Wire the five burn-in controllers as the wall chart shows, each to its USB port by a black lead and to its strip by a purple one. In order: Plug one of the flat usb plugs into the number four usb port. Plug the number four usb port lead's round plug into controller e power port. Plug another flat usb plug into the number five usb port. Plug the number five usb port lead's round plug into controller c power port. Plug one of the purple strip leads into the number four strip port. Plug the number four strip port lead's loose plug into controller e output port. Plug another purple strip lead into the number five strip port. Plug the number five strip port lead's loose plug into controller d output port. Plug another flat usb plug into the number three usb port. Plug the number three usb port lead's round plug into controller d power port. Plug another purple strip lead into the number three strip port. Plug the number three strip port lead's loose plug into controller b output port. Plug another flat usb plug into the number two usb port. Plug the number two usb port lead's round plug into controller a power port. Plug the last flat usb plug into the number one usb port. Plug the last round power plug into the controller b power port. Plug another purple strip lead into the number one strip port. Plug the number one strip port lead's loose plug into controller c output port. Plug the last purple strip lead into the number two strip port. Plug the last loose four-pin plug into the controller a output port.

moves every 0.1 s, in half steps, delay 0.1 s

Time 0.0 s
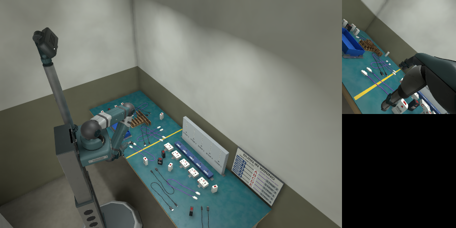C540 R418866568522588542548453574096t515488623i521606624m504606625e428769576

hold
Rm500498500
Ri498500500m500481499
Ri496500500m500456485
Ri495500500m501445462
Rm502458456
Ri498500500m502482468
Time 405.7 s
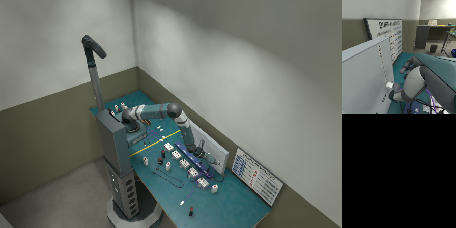C540 R590863543558573537558495419018t517524607i517570608m506543574e507745553

R480422535490486509500
R471430550486480514500
R464438561483476515500
R459446564481474515500
R459454564481472517500
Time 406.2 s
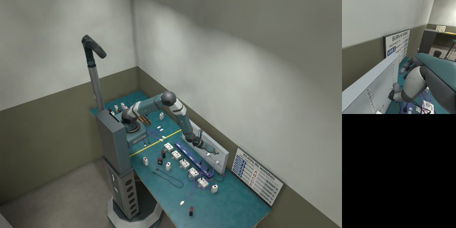C540 R584846552546581537569493428018t517524607i517570608m506543574e498729559

R455468564481470517500
R453482563481470517500
R449496561481470515500
R448508556483470515500
R446514554483470515500
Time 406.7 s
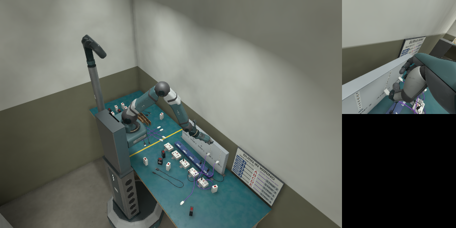C540 R569840569523593530588493452018t517524607i517570608m506543574e488717568

R449514552484470514500
R449512550484468514500
R451510549484468514500
R454508547484468512500
R454506545484468512500
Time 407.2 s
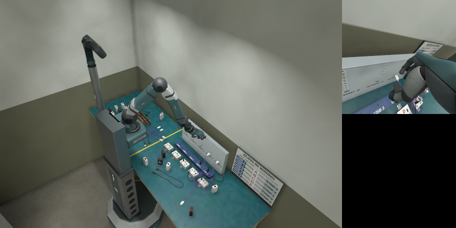C540 R555843581505598518598499479018t517524607i517570608m506543574e484713573

R456504543484468512500
R457504541486468512500
R459504540486468512500
R461500538486468510500
R464498537486468510500
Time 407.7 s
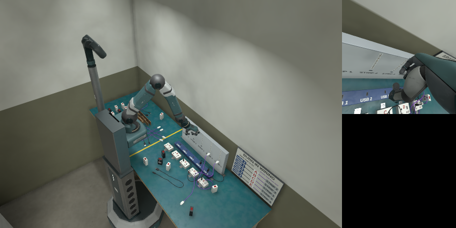C540 R544844590492600503599508507018t517524607i517570608m506543574e480711578

R466496537486468510500
R467494537486466510500
R468494535486466510500
R468496535486468510500
R470498536488468510500
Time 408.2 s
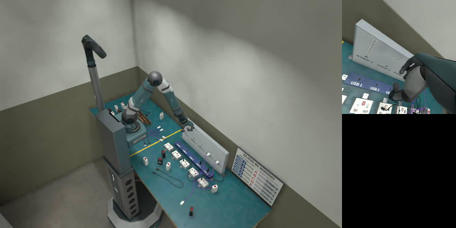C540 R535843598485598487592519535018t517524607i517570608m506543574e476708582

R472500534489466508500
R472502534489466508500
R472504532489466508500
R474506532489466508500
R474506532489466508500
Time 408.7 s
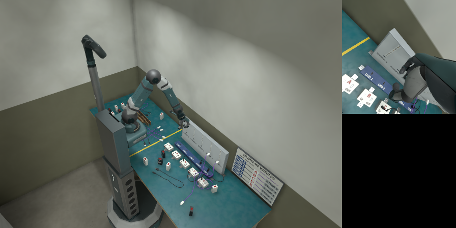C540 R527843606485594471575530558018t517524607i517570608m506543574e474709587

R474504532489466508500
R475502530489466508500
R477500531489466508500
R479498531489466508500
R481496531490466509500
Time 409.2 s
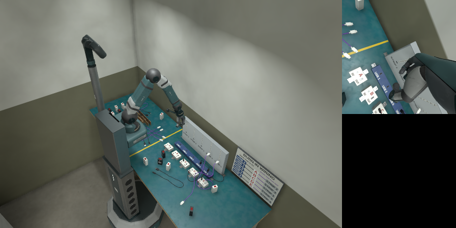C540 R521844613489590457551542575018t517524607i517570608m506543574e474709592

R479496531490466509500
R479496531490464509500
R483494532490464509500
R488494535490466509500
R493494539493466507500
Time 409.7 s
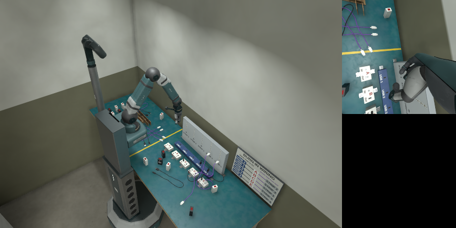C540 R517842621498585447522552583018t517524607i517570608m506543574e472710598

R497496542493466507500
R499496542490464509500
R501496545490464509500
R501496545492466509500
R497494542492466509500
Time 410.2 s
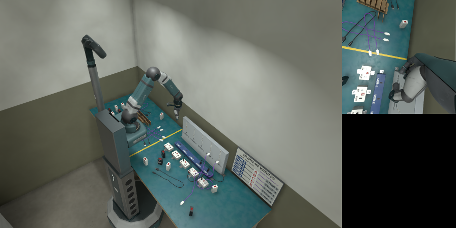C540 R517841632510581442491559580018t517524607i517570608m506543574e473714605

R491494539492466509500
R488494537492466509500
R484496534492464509500
R482496534494464509500
R481494531494466509500
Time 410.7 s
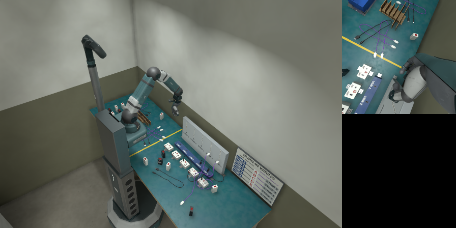C540 R515840642523578442462562569018t517524607i517570608m506543574e473718612

R479494529494466511500
R475494526492466511500
R472494522494466511500
R467494517494466511500
R465496515494464511500
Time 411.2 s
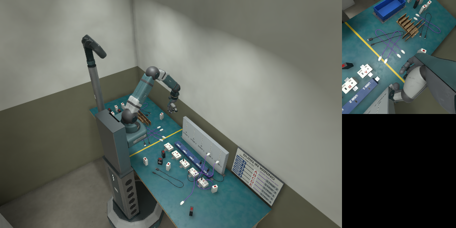C540 R509838649533578447437560549018t517524607i517570608m506543574e470720617

R464496512494464511500
R464494512494466511500
R464494510494466511500
R462494508494466513500
R463494506494466513500
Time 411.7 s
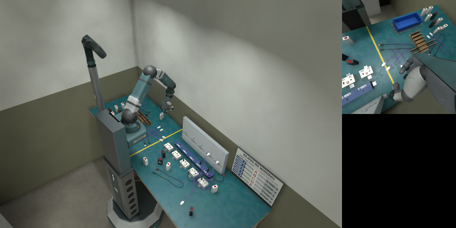C540 R499837653541579455419555523018t517524607i517570608m506543574e465720621

R463494506494466513500
R463494504494466513500
R463494502494468513500
R467494501494470513500
R473494502496476512500
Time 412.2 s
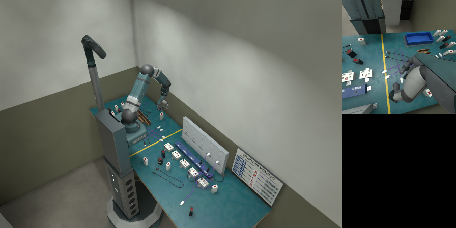C540 R489835655544582464411545494018t517524607i517570608m506543574e460719623

R486496500497486506500
hold
hold
R502500500500500500500
R500500500
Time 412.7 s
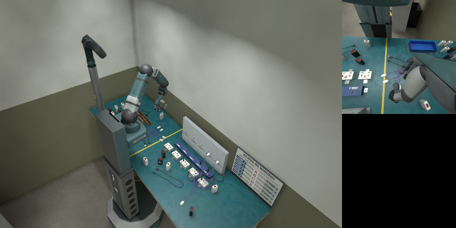C540 R486835655544583466410541485018t517524607i517570608m506543574e459719624

R496500499500496502500
R492500499497494504500
hold
R498500500500498500500
hold
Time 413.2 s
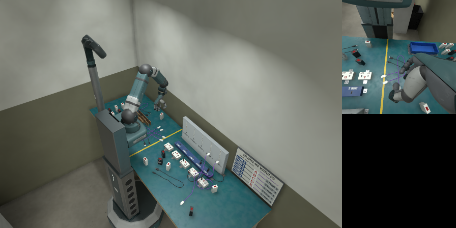C540 R485835655543584467410539482018t517524607i517570608m506543574e458719624

hold
hold
B495500495
B486500487
B475501474
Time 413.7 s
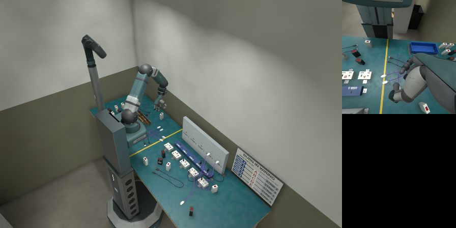C540 R484835654543584467410539482018t517524607i517570608m506543574e457719622

R497496495 B466501461
R501498496500500500500 B457502451
B449503443
B441505436
B436505433
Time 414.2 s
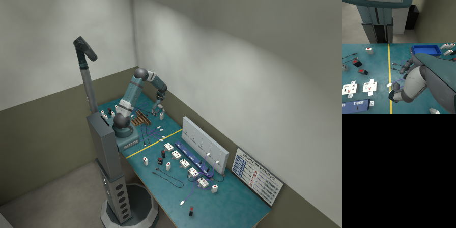C540 R480835631538584461408539494018t517524607i517570608m506543574e448719601

B432506432
B429506431
R500500500 B428507431
B430506434
B432506438
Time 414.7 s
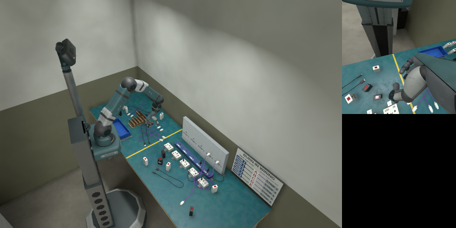C540 R466835592528584453410539517018t517524607i517570608m506543574e427719571

B435506443
B440505447
B447504456
B456503464
R501502504 B465503471
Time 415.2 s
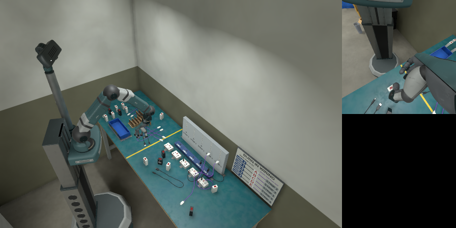C540 R446834564518584449415539535018t517524607i517570608m506543574e405719552

B475502479
B485502489
R502500502 B495502496
B505502494
B516502484
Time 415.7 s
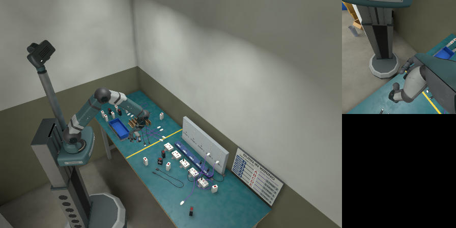C540 R438834558515584448417539539018t517524607i517570608m506543574e399719549

B526501469
R507502497 B535500455
B544499445
B552498439
B558497432
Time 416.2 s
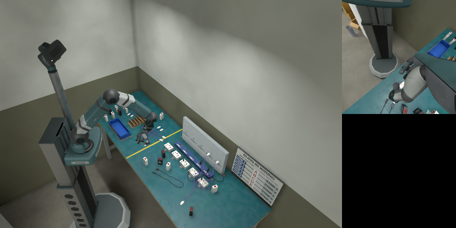C540 R458834548510584446421539547018t517524607i517570608m506543574e422719541

B563496428
R501500496 B568495425
B571494423
B572493423
B572493424
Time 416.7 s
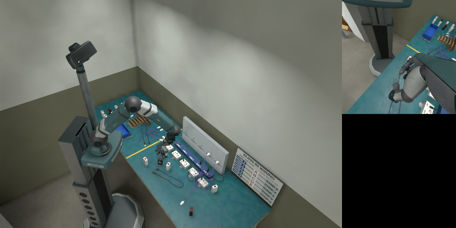C540 R492834520498584446433539563018t517524607i517570608m506543574e451719524

B570493429
B568494434
B563494440
B557495446
B550496454
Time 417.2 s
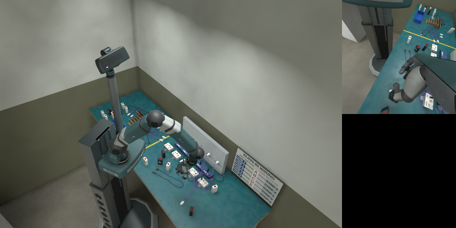C540 R524835474483584448453539579018t517524607i517570608m506543574e488719486

B542496464
B534497471
R499498504 B524497482
B514498492
hold
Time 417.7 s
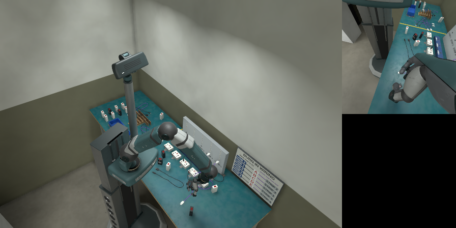C540 R536835451477584451463539584018t517524607i517570608m506543574e500719471

R497498506
hold
hold
hold
hold
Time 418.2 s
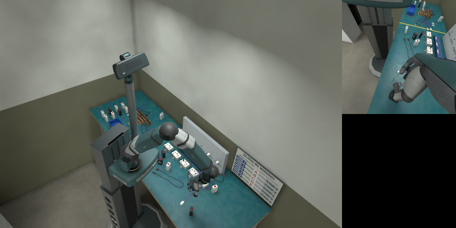C540 R536834452477584450462539584018t517524607i517570608m506543574e500719471

hold
hold
hold
R501508506502498502500 B500500500
R500518514501496506500
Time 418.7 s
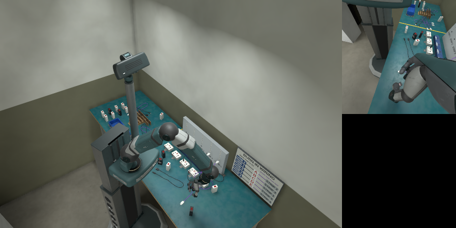C540 R536835452477584451463539584018t517524607i517570608m506543574e500720471

R502532525504494515500
R502546535505490519500
R503560545506486525500
R501570553505484529500
R499574555505484529500
